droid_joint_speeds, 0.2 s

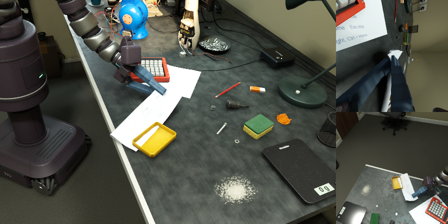R joints -1 15 8 30 -3 -16 75, 776 -34 56, 90 -3 -44, 44 3 90, 2. Torso joints 16. Camera 1069 -870 713, -23 73 -65, 93 36 8

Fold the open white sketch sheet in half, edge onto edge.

[-0.13, -0.02, -0.08, -0.07, 0.62, 0.21, -0.07, 1.00, 0.000]
